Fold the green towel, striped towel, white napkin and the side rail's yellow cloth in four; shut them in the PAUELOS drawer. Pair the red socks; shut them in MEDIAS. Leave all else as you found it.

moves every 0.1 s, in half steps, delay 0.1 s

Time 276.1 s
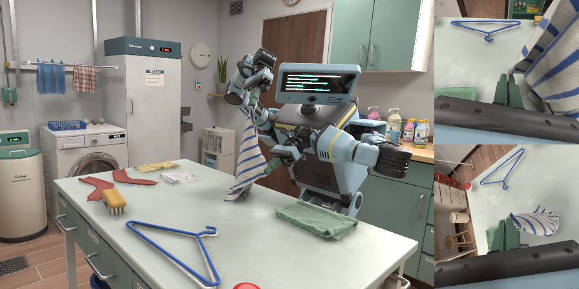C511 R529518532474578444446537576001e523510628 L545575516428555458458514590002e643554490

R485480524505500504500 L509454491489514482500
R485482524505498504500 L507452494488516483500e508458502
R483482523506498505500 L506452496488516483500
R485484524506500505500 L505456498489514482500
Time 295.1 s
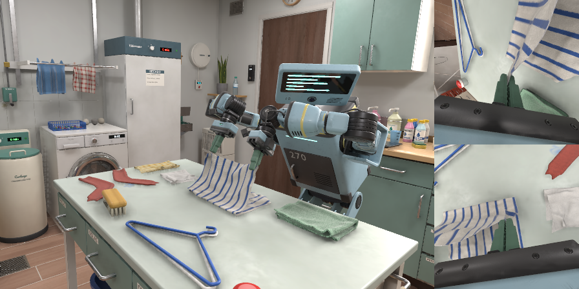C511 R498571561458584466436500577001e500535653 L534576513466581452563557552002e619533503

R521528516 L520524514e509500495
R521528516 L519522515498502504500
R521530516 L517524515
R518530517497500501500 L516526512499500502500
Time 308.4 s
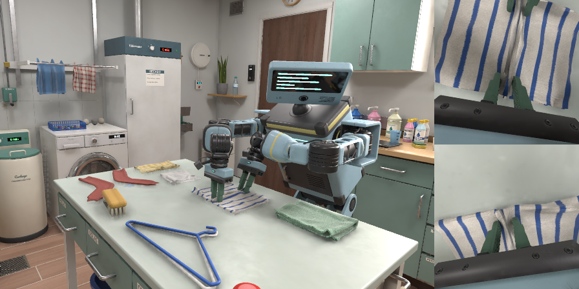C511 R502609527498600498436500577023e503554604 L529608550466590472436500577023e590558501

hold
R497510501502500501491 L499508497500500500492
R497510501502500501491 L499508497500500500492
R500510500500500500495
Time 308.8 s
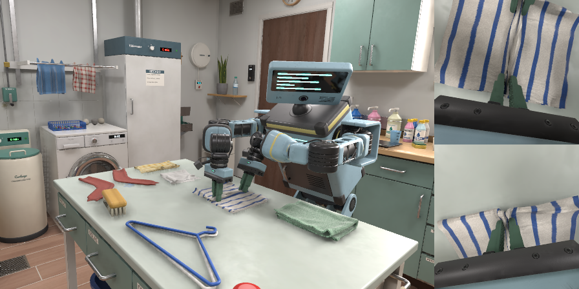C511 R501609527498600498436500577008e503554604 L529608550466590472436500577009e590558501

L501508498499500497495
hold
L501508498501500498500
R498508499
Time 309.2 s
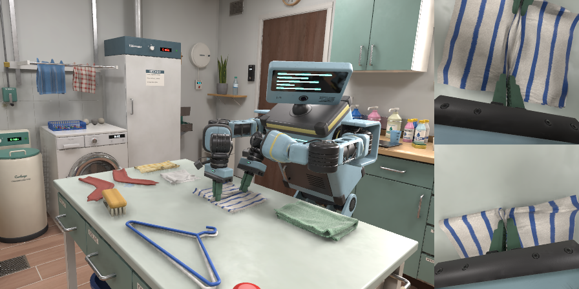C511 R502609527497600498436500577004e503554604 L529608550466590472436500577004e590558501

hold
hold
R500510500
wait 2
R498500499 L500502500
R498490499 L500494500
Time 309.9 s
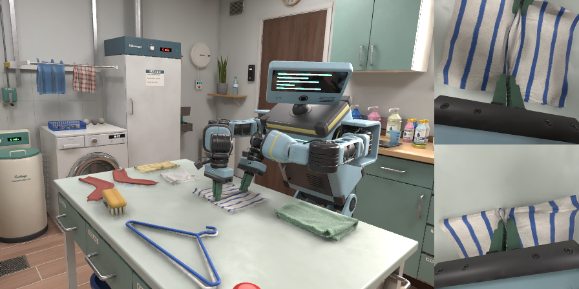C511 R501609527497600498436500577004e503554604 L529608549466590472436500577004e590558501

R499476497 L500480500
R501462498 L500466500
R500458500 L502462501500498500500
R500460500 L500462500
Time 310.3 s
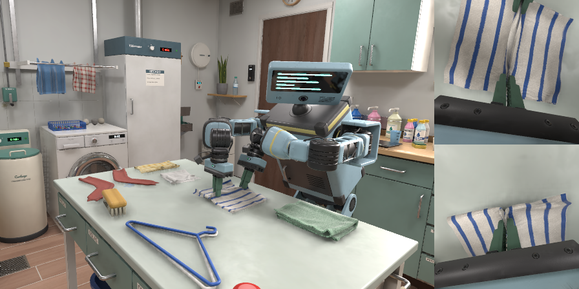C511 R501602527498600498436500577004e504550604 L529602549467590472436500577004e589555501

R500460500 L499460502
R500460500 L499460502
R500460500 L502460501
R500460500 L500458500e502470501
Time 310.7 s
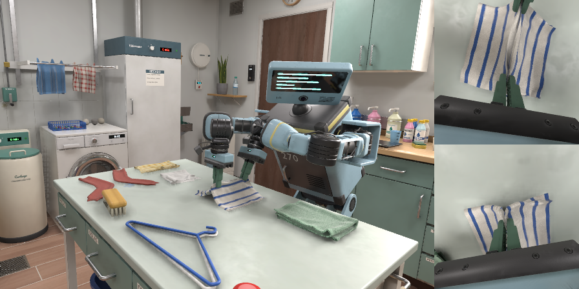C511 R501594527498600498436500577004e504547604 L529594549467590472436500577004e589552501

R500460500 L500460500501502498500e503456503
R500458500500502500500e503488499 L500458500e508446502
R498460499500506500500e511476494 L501460498501504498500e510458498
R496460498503506499500 L499460497501506498500e510470498
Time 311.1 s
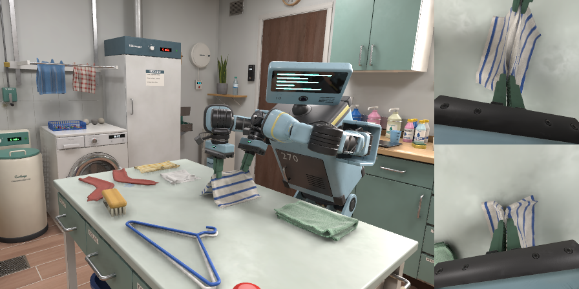C511 R501584527498600498438500578004e506541603 L529584549467590473437501578004e591541502

R496460500503506499500 L499462497503506497500
R496460500501506498500 L500458496503506499500
R493460501501506498500 L499460493501506498500
R493460501501508498500 L499462493501508498500
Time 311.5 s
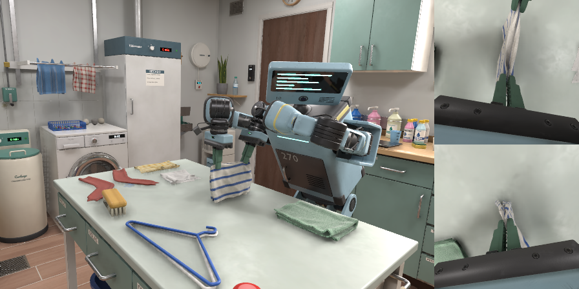C511 R500575527499600500441500581004e509537601 L529575548467591476441500581004e592537501

R491466500501512498500 L498466490500510496500
R489474499500516496500 L499474488500514496500
R487482499498520495500 L498482486498520495500
R487488500496524494500 L496488485496524494500
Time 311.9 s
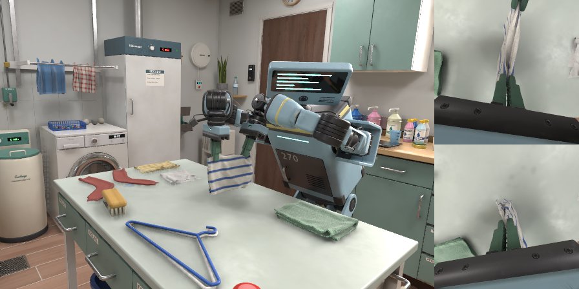C511 R498569527502600499451502587004e512534600 L528569546467592479450502587004e594535500

R486492502496526494500 L495490482496526494500
R480492504496526494500 L493492477496526494500
R479492503496524494500 L492492474496524494500
R479492503496524494500 L493494472496524494500
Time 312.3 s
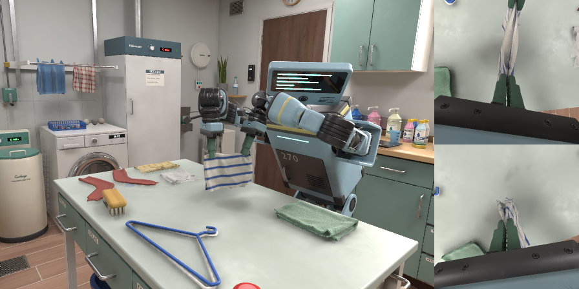C511 R494568527506600496468506595004e511533601 L527567541467593482468507594004e597535498

R478492505494526493500 L491494472495526496500
R477492507494526493500 L490492469495526496500
R479494508496526494500 L490494469496526494500
R481496507496526494500 L488496468496526494500
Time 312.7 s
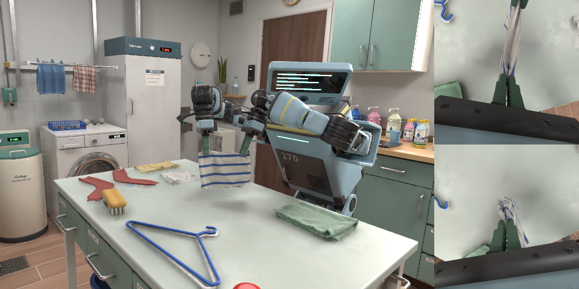C511 R490566529510599491487510599004e508533603 L525566534467593486487510599004e599537496

R484498506496526494500 L488496468496524494500
R486498507496526494500 L487496470496526494500e509494495
R489498506495524496500 L488498473495526496500e506498496
R491498505495526497500 L488500474495526497500e503500497
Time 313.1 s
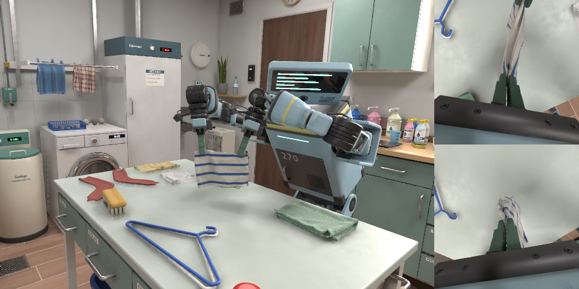C511 R487565530512598487504513599004e506534606 L522565529468594489504513599004e601537495

R493500506495526497500 L488502474495526497500e502508496
R494498504492526498500 L485498475494524499500e503502497
R496500505494526499500 L485500475494524499500e501504498
R496498505494524499500 L484500477494526499500
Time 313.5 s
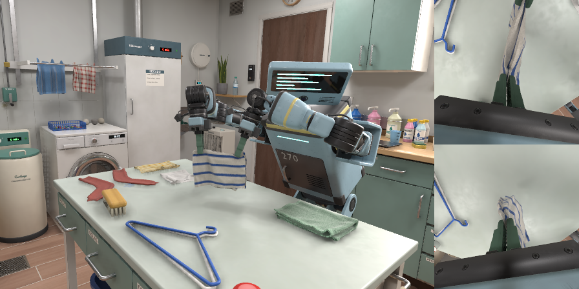C511 R485565531509597479526518595004e500535613 L519565523467594491525518595004e602538494

R494498504493524501500 L482500476494526499500
R494502504493526501500 L482502476493526501500
R494500504494526499500 L482500476493526501500
R496500505494526499500 L480500476494526499500
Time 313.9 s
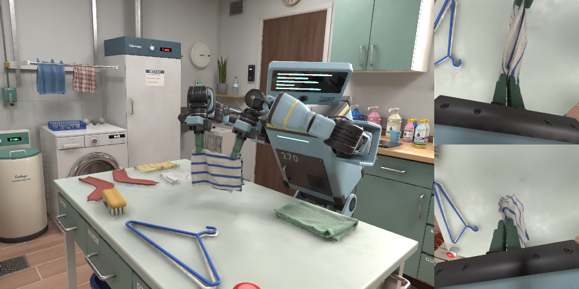C511 R484565532504596473543523587004e497535618 L515565517465593493543522588004e601539494

R496500505494526499500 L480500477494526499500
R496500505493524501500 L478500477493526501500
R497500503493524501500 L478498477493526501500
R495500502494526499500 L479500475494524499500
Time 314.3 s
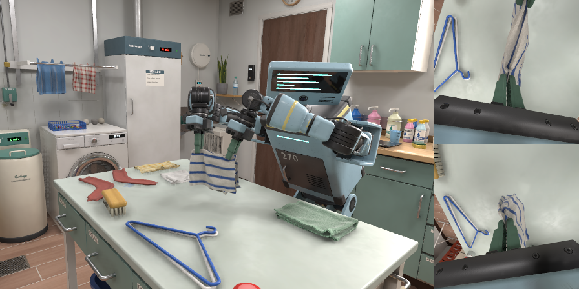C511 R483565533499595468557527578004e494535622 L511565513464593495557526578004e600540494

R494500504494526499500 L478502477492524498500
R494500504493526501500 L478502477494526499500
R496500505494520499500 L481500480496520500500
R499500502496514500500 L487500485496514500500
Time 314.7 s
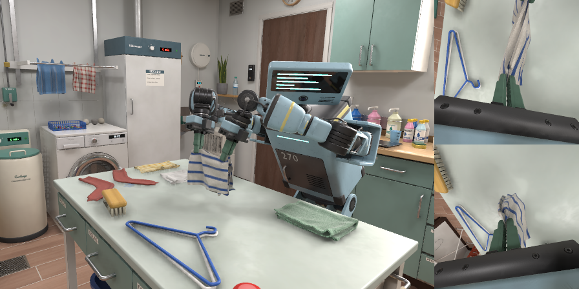C511 R482565533493593464571530564004e492535626 L506565507463593498571529564004e597540496

L493500492496508500500
R499500502500502500500
hold
hold
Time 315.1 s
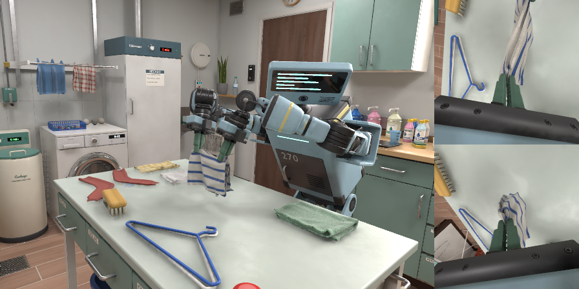C511 R482565534491593464573531561004e492535627 L505565506463593498573531561004e596540497

hold
hold
hold
B498500500
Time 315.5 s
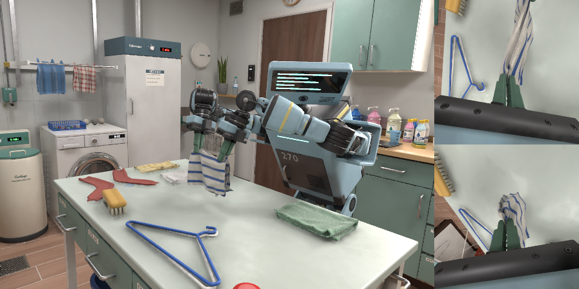C511 R482565534491593464573531561004e492535627 L505565506463593498573531561004e596540497

B489500500
B474500500
B460500500
B451500500
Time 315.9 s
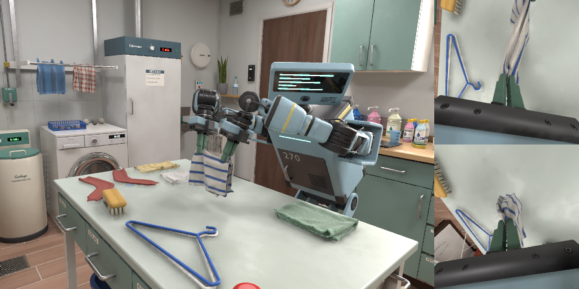C511 R489566539492593464573530561004e500535633 L512566512463593498573530561004e604540503

B451500501
B458500501
B474500500
hold
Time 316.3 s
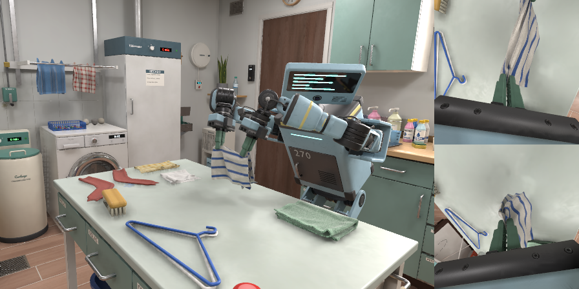C511 R504565551491593463573531561004e512535643 L526565524463593497573531561004e616540513

hold
hold
hold
hold
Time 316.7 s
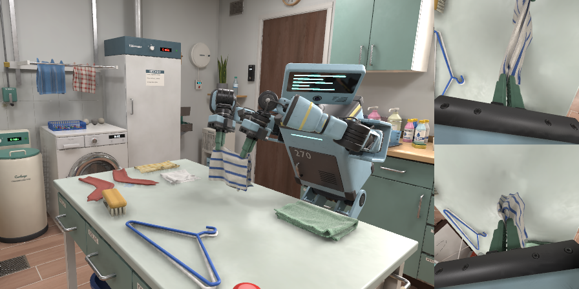C511 R503566551492593464573531561004e513535644 L525566523463593498573530561004e617540514

hold
hold
hold
L500500500
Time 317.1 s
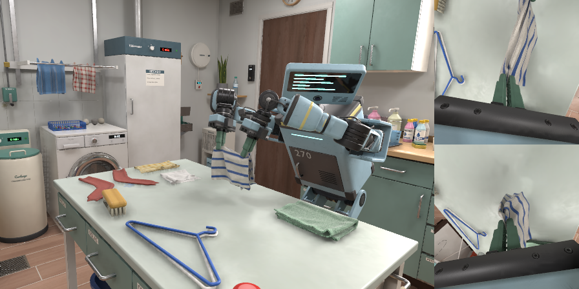C511 R503565551491593464573531561004e513535644 L526566523463593498573531561004e617540514

hold
R500500500
hold
hold
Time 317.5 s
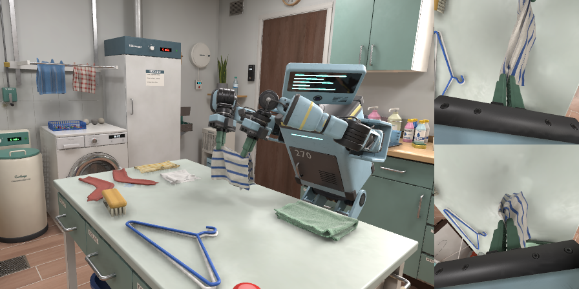C511 R503565551491593464573531561004e513535644 L526565524463593498573531561004e617540514

hold
R499506502501502503500 L500506500501502503500
R499512502503502503500 L501514503502502505500
R501520503506504507500 L502522501506502507500
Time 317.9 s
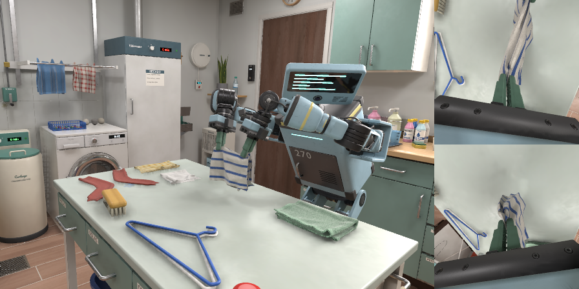C511 R503567551490593465573531561004e513536644 L526567524461592499573532561004e619542513

R503526503508504510500 L503526503507504510500
R505528504508506512500 L505530504508506510500
R506528505508506512500 L506528505508506510500
R508526506507504510500 L510526507505504509500
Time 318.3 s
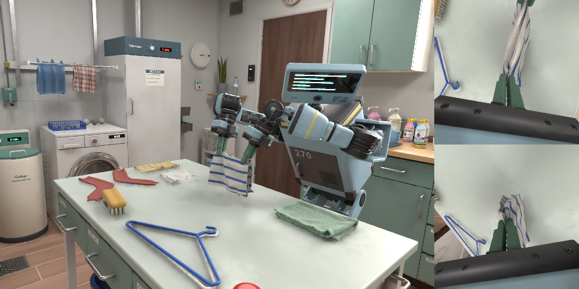C511 R504573552481594470572534560004e513536643 L527573524454589505572534560004e623548509

R510526507503504508500 L511526509500502509500
R513524510497502507500 L512522512497502507500
R516522514495500506500 L514520513497502507500
R515518516496500505500 L516518514496502505500
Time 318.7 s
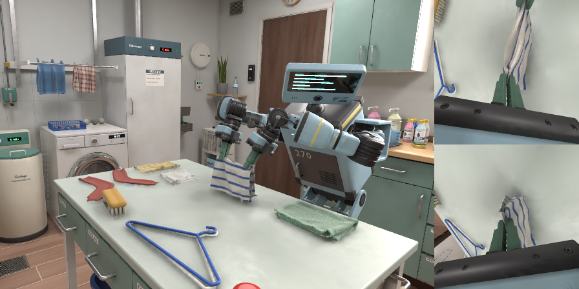C511 R506577554475592471571538559004e513537644 L529577527450586505571538559004e627552506

R516518514496500505500 L518520513496500505500
R516520514496500505500 L516518514496500505500
R516520514495500506500 L516520514495500506500
R515520516495500506500 L516520514495500506500
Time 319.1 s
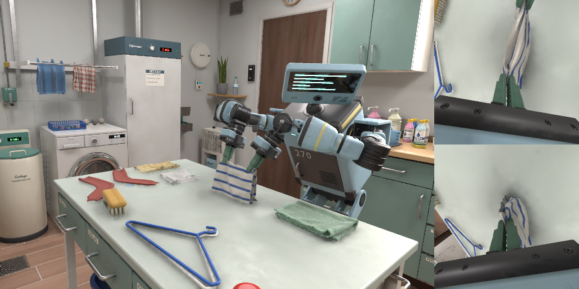C511 R510582557471590467569543558004e510539649 L533582530446584502569544558004e632556504

R516520514495500506500 L516520512495500506500
R516518514495502506500 L515520511495502506500e519506491
R516520514495502506500 L516522512495502506500
R516520514496500505500 L516518512496500505500
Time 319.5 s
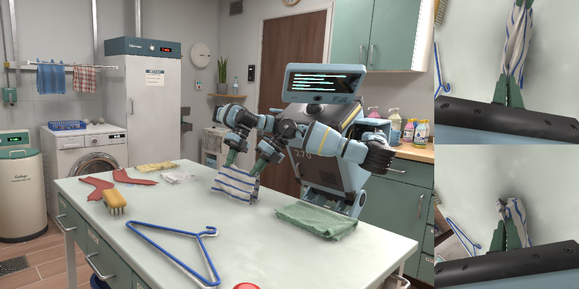C511 R514585560467587464568548556004e509540652 L536586532442582499567548556004e635557502

R516520514496500505500 L516520514496500505500
R516518514496500505500 L516518514495500506500
R516518514495500506500 L516518514495500506500
R516518514495500506500 L518520513496500505500
